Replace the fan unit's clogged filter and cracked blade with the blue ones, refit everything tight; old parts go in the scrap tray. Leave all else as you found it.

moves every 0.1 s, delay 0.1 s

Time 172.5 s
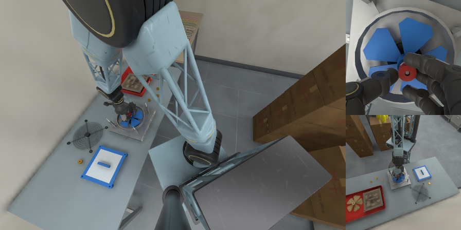C560 R426672348500600505507495600028t500479674i530511674m500531679r470511674e483511305

Rt500483501i500521503m500509499r500521503
Rt500486501i500515502m500509499r500517502
Rm500506500r500511501
Rm500502500r500506501
R501493500i500503500m500501500r500504500
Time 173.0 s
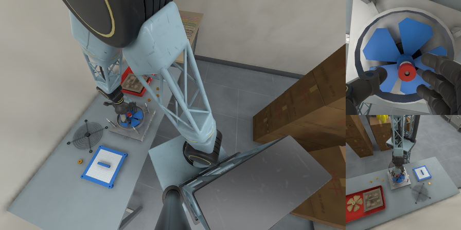C560 R426672348500600505507495600058t500460675i530537678m500542678r470536678e483511305

R501479500m500499500
R498463499500497500500t500499500r500502500
R492450498500492500500m500498500
R479451494499486499500m500498500
R461460487499482499500m500498500
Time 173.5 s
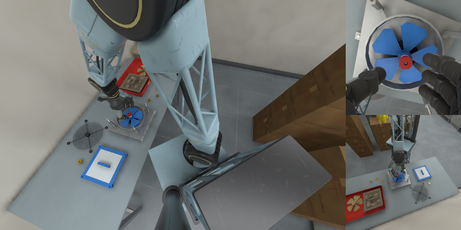C560 R424656348499600505500495600059t500459676i530539678m500541678r470539678e492507301

R445475482499479499500
R437488479500477500500
R436496479499477500500
R435499479499477500500
R435500479499478500500
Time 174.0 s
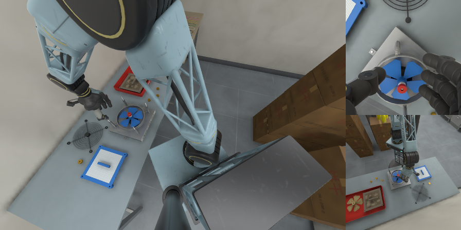C560 R396647338499600504463496593058t500459676i530539678m500540678r470539678e485509300

R436501478499478501500
R437504479499478501500
R437508479500477501500
R441520481500477501500
R449535483499478501500
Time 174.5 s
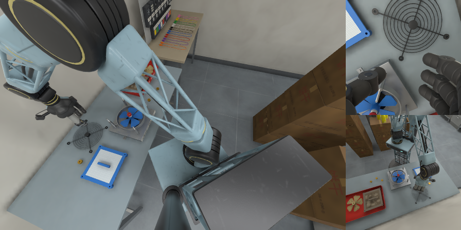C560 R363649327498600503430497571058t500459676i530539678m500540678r470539678e464521304

R462549488499478501500
R475557492500479501500
R486556495500481501500
R493550498500484501500
R497541500500487501500
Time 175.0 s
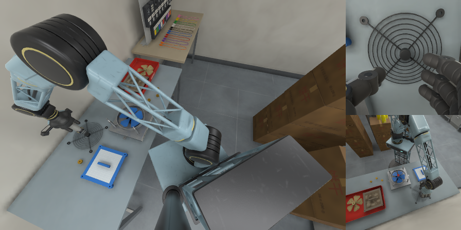C560 R348674322498600501409498541058t500459676i530539678m500540678r470539678e445538309

R500532500500492501500
R501521500500496501500
hold
R501502500
hold
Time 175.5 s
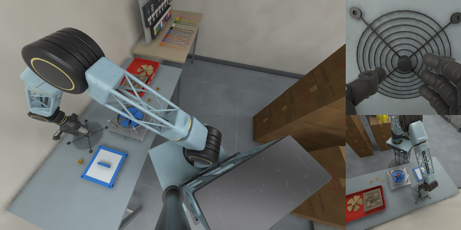C560 R347686322498600501405498531058t500459676i530539678m500540678r470539678e439545312

hold
R500507499t500501500i500499500m500498500r500498500
R499515497t500505500i500495500m500495500r500495500
R499519497t500508500i500492500m500491500r500492500
R500517499t500511500i500489500m500489500r500489500
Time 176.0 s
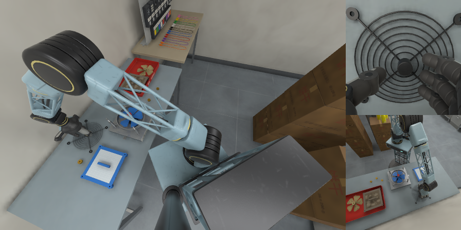C560 R347690321498600501405497531053t500461676i530537678m500537678r470537678e438547312

R501512500t500511500i500489500m500488500r500488500
R500509500t500511500i500489500m500488500r500488500
Rt500511500i500489500m500488500r500488500
Rt500501500i500501500m500499499r500500499
Rt500503498i500501499m500498498r500501499
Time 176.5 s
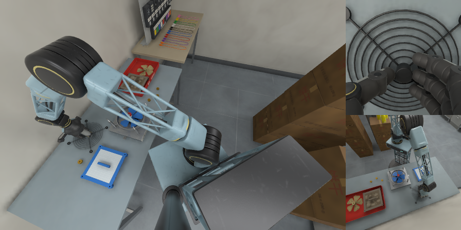C560 R347694321498600501405497531026t500475676i530521678m500524679r470520678e436550312

Rt500507497i500500499m500496498r500500499
Rt500508497i500497499m500494498r500497499
Rt500509497i500495499m500492498r500495499
Rm500491498r500496499
Rt500508498
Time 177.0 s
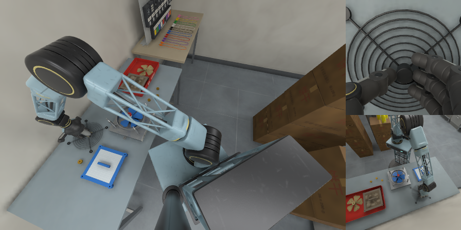C560 R347694321498600501405497531025t500477674i530520677m500525678r470519677e436550312

Ri500498500m500490498r500498500
Rt500508498
Ri500498500
Rt500509498m500488497r500498500
hold
R501494500
R501481500t500509497i500498500m500487497r500499500
R500464500
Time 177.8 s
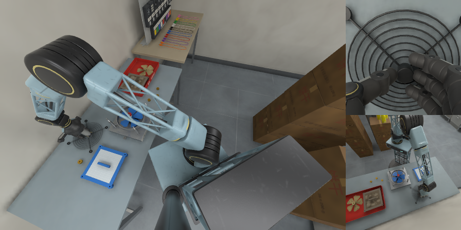C560 R347693321498600501405497531024t500478675i530517676m500526679r470515676e436549312

R501450500t500509497m500485496r500499500
R503442502
R507438503
R515438506
R524441509
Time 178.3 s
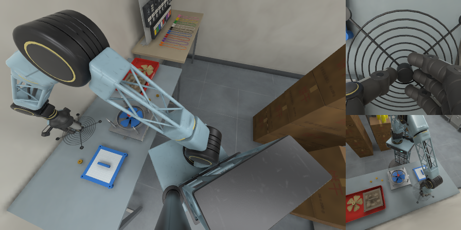C560 R349666322497600501405497531024t500478675i530515676m500526679r470514676e446537310

R535449513
R545461517
R554476520
R559488522
R561496522499499499500
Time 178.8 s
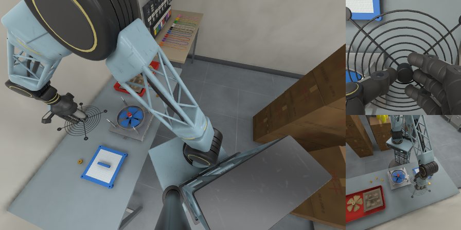C560 R370646330497600501405496531024t500478675i530515676m500526679r470514676e468520310

R562500522
R562500522
R562499522
R560499522
R557500521
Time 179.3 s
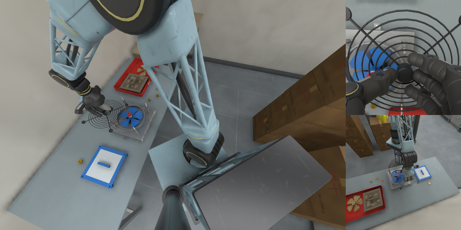C560 R401646341497600500405497530024t500478675i530515676m500526679r470514676e489509309

R551501518
R544503515
R534507512
R522513508
R511512504
